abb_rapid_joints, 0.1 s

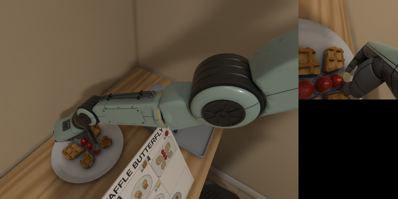R joints -41 40 26 10 -25 -46, 625 482 27, 34 -11 -93, 30 95 0, 15, tips 20 32 149, 21 79 150, 8 52 82, -13 50 73. Torso joints 839. Base. Camera 217 390 593, 57 -36 -74, -52 -85 2
MoveAbsJ [-40.7,40.5,25.9,10.0,-25.2,-46.3], vmax, fine, tool0;
g_MoveTo 15.2;
Set_thumb [20.1,31.6,148.9];
Set_index [20.5,79.4,149.9];
Set_middle [8.2,52.5,82.2];
Set_ring [-13.3,49.6,73.4];
Set_torso [839.1];
Set_base [0.0,0.0,0.0];

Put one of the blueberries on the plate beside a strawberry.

MoveAbsJ [-40.7,40.5,25.8,10.0,-25.2,-46.3], vmax, fine, tool0;
g_MoveTo 18.0;
Set_thumb [20.1,30.3,148.9];
Set_index [20.5,81.3,149.9];
Set_middle [8.2,52.5,84.3];
Set_ring [-13.3,49.1,75.4];
